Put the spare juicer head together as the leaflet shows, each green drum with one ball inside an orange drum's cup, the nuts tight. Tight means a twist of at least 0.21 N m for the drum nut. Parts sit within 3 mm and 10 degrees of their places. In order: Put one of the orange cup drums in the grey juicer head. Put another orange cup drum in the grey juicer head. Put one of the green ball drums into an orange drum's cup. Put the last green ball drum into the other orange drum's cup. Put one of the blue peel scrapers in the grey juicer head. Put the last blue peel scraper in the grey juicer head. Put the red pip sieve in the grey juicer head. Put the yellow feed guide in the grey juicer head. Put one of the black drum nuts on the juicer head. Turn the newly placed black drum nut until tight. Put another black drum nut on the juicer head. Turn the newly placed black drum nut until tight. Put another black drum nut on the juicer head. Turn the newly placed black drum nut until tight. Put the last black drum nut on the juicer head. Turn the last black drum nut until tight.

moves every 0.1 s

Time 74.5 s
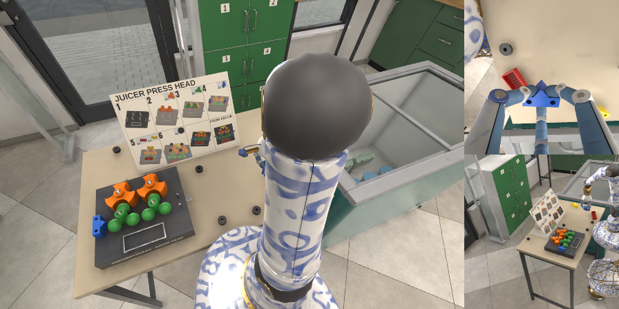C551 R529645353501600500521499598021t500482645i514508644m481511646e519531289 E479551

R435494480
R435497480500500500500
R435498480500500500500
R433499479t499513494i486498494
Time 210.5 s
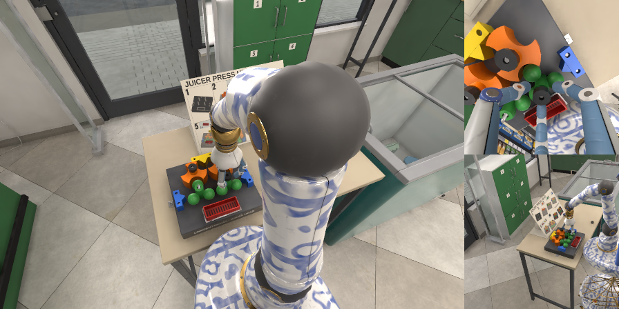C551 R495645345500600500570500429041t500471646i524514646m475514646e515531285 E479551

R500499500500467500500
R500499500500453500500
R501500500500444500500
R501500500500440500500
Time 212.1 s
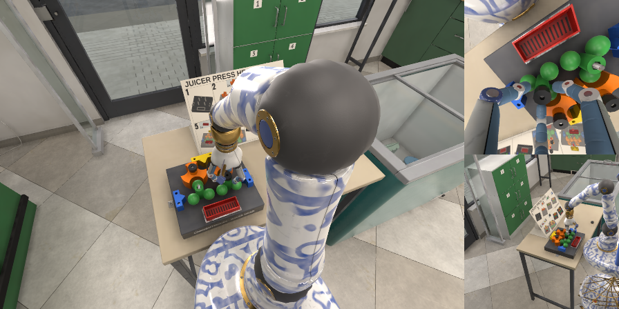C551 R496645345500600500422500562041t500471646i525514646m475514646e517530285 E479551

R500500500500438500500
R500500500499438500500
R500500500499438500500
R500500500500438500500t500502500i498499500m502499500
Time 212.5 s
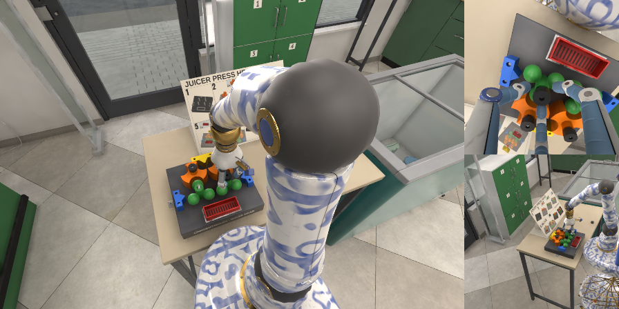C551 R496645345500600500406500467041t500471646i525514646m475514646e517530286 E479551

R500500500500441500500t500508500i493496500m507496500
R500499500500446500500t500503499i497498499m503499499
R500500500500459500500t500512496i485491494m515492494
R500500500500475500500t500502500i498499500m502499500
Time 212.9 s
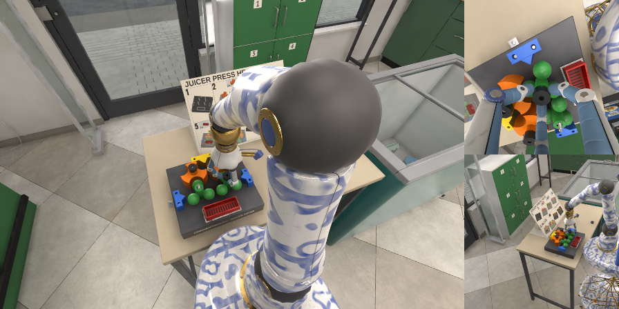C551 R496645345500600500448500415025t500479645i517510644m481510645e518530286 E479551

R500500500500495500500i499499501m497502501
R500499500500513500500t500504499i493496497m509496497
R500500500500532500500t500517491i478487486m524488486
R500500500500547500500t500523487i472484480m530483480
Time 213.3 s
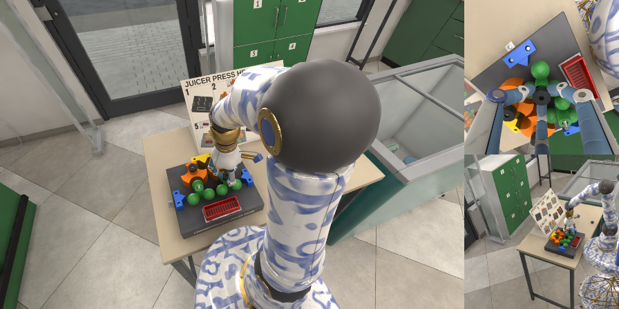C551 R496645345500600500427500432023t500480645i517508645m483510645e518530286 E479551

R500500500500557500500t500519490i476487484m523486485
R501499500500561500500t500521488i472486481m525484482
R501499500500562500500t500523486i469485478m528482479e496500498
R500499500500562500500t500524485i468484476m529481477
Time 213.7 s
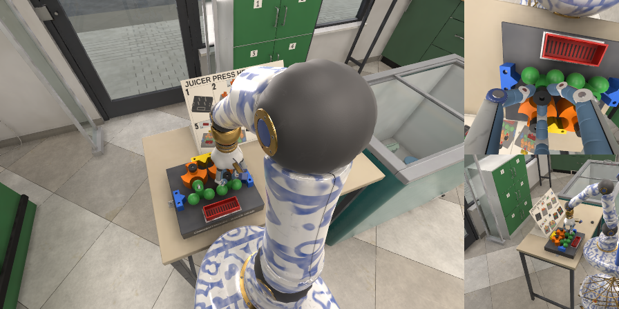C551 R496645345500600500401500511022t500481644i517509645m484510645e517530286 E479551

R500499500500562500500t500524486
R500499500500563500500
R500499500500562499500
R500499500500562499500
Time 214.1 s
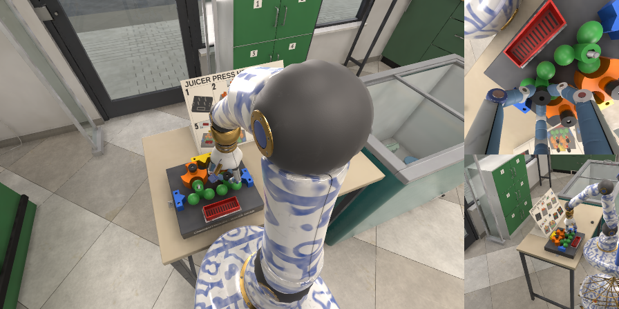C551 R496645345500600500447500585022t500481644i516509644m483509644e516530286 E479551

R500499500500562500500
R501499500501562500500
R501499500500563500500m530484478
R501499500500562500500
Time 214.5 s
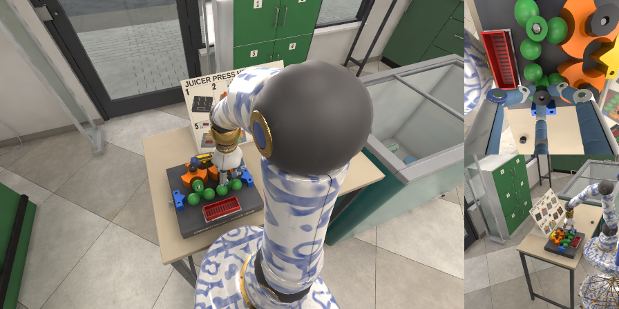C551 R496645345500600500533500594022t500481644i516509645m483509644e516530285 E479551

R501499500500562500500
R500499500500562500500
R501499500500563500500
R501499500500562499500
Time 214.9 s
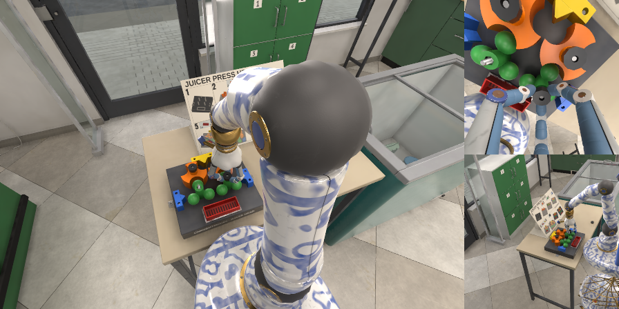C551 R496645345500600500594500533022t500481644i516509644m483509644e516530285 E479551

R501499500500562499500
R501499500500562500500
R501499500500560500500
R501499500500555500500t500519490i476486484m524488485
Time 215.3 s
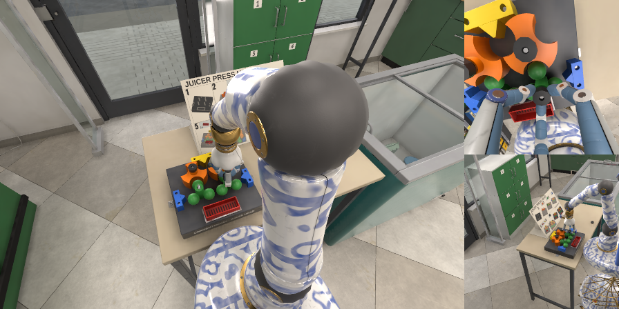C551 R496645345500600500586500450022t500481644i516509644m483509644e515531285 E479551

R501499500500541500500t500507497i491495496m509496496
R501499499500526500500t500499500i501500500m499500500
R500499500500506500500t500499500i501501500m499500500
R500500500500487500500t500499500i501501500m499500500
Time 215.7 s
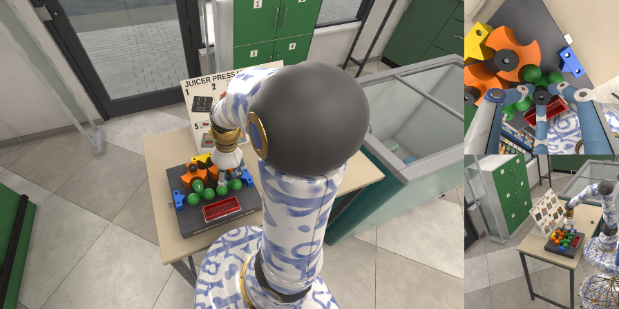C551 R495645345500600500570500428027t500478645i518510645m481510645e515531285 E479551

R500500500500467500500t500499500i501501500m499501500
R500500500500452500500t500497500i502501500m498501500
R500499500500444500500i502501499m498502499
R500499500500440500500t500499499i502501499
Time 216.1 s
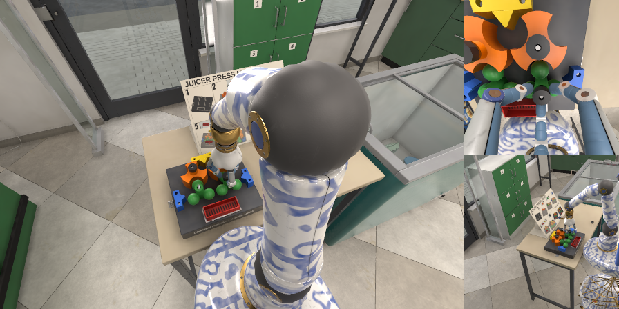C551 R496645345500600500599500489031t500476645i520511645m479511645e516531285 E479551

R500500500500438500500t500499500i503502500m498501500
R500500500500437500500t500498501i503502501m498502501
R500500500500438500500t500496502i503502502m497502502
R501500500500438500500i503502502
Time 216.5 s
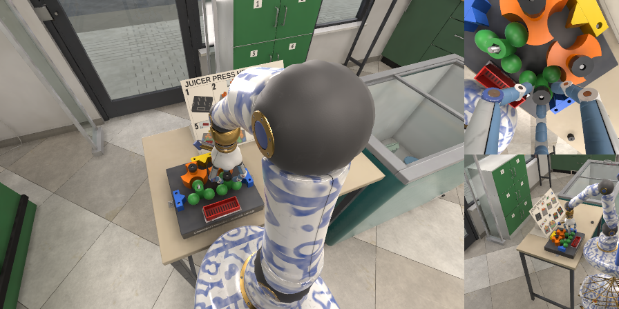C551 R495645345500600501570499571038t500473646i523513646m477513646e516530285 E479551

R501500500499438500500m498502501
R500500500499438500500t500499500
R500500500499438500500t500499500
R500500500500438500500
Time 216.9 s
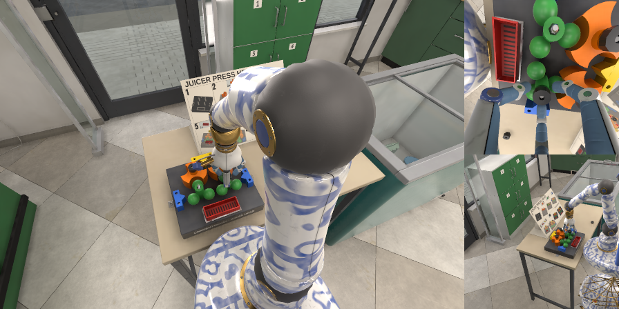C551 R496645345500600500489500599041t500472646i525514647m475514646e517530286 E479551

R500499500500438501500
R500499500500437500500
R500500500500438500500
R500500500499438500500
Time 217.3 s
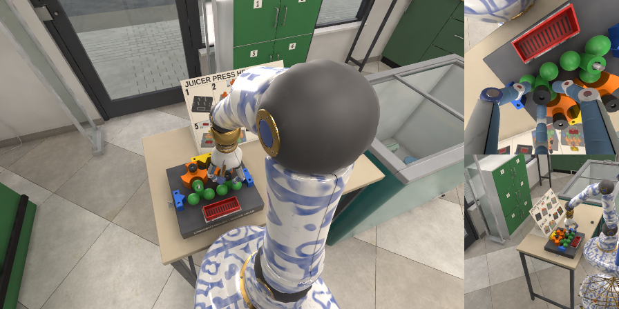C551 R496645345500600500416500554041t500471646i525514647m475514646e517530286 E479551

R500500500499438500500
R500500500500437500500
R500500500500438500500
R500500500500438500500t500502500i497498500m502499500
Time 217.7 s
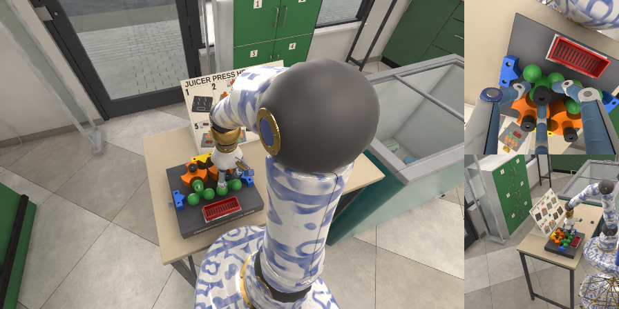C551 R496645345500600500405500468041t500471646i525514647m475514646e517530286 E479551

R500500500500440500500t500508500i495497500m507496500
R500500500500445500500t500510500m509495500
R500499500500459500500t500505500i495497500m504498500
R500499500500473500500t500504500i495497500m504498500
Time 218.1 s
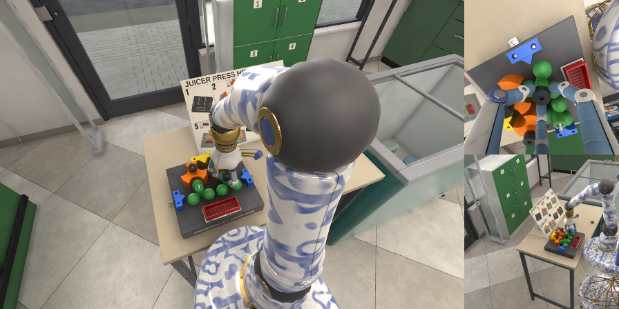C551 R495645345500600500448500415028t500479647i519511647m481511647e518530286 E479551

R501500500500487500500t500505498i493496497m508496497
Rt500515493i482489490m520489489
R500500500t500517491i480488487m522487486
Rt500514493i483489490m519489489
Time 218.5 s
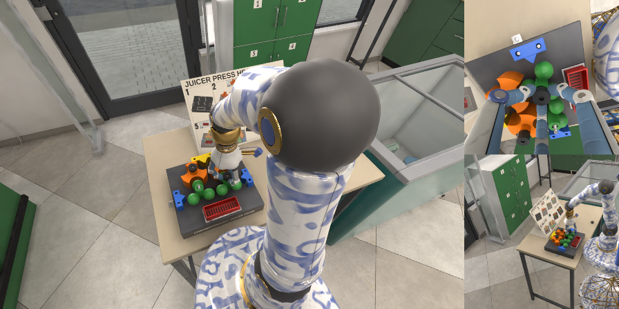C551 R496645345500600500454500411023t500481646i516511646m483510646e518530286 E479551

R500499500500502500500t500516492i481487488m521487487
R500499500500512500500t500521489i476484483m526484482
R500499500500526500500t500522488i475484482m527483481
R501499500500541500500t500523487i474484481m527482480
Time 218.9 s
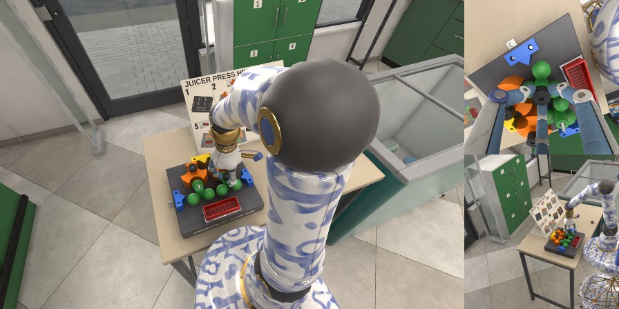C551 R495645345500600500439500421022t500481646i517510646m484511646e518530286 E479551

R501499500500552500500i473484481m527482480
R501499500500558500500t500526485i470482477m530480476
R500499500500559500500t500527483i468480475m532479473
R500499500500559500500m532478473
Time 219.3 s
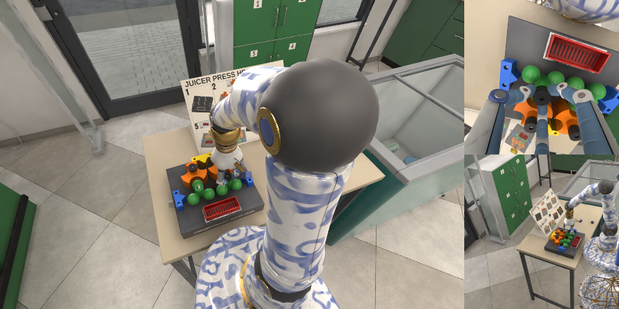C551 R495645345500600500400500499022t500482645i516510645m484511645e518530286 E479551

R500499500500559500500
R501499500500559500500m531478474
R501499500500558500500
R500499500500559500500
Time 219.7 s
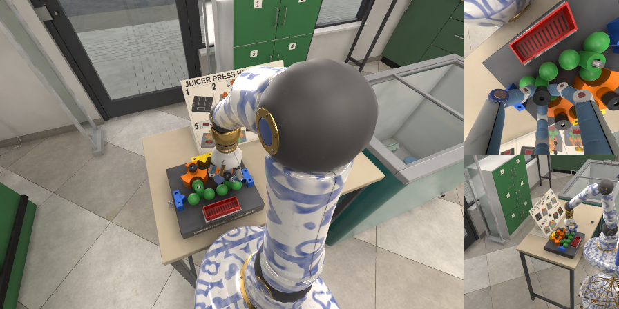C551 R496645345500600500432500574022t500482645i516510645m485511645e517530286 E479551

R500499500500559500500
R500499500500559500500
R500499500500559500500
R501499500500559500500
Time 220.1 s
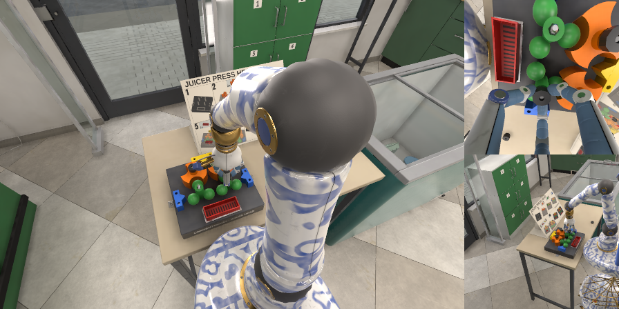C551 R495645345500600500500500600022t500482645i516510645m484511645e517531286 E479551

R501499500500559499500
R500499500500559499500
R500499500501559500500i468481475m530477474
R500498500501559500500
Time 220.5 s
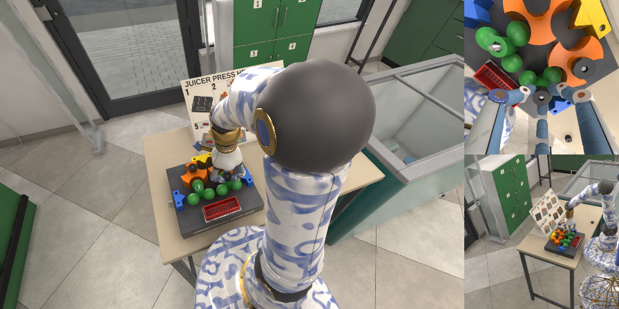C551 R495645345500600500582500558022t500481645i516510645m484510645e517531286 E479551

R500498500500558500500
R500499500500555500500
R500499500500549500500
R500498500500543500500
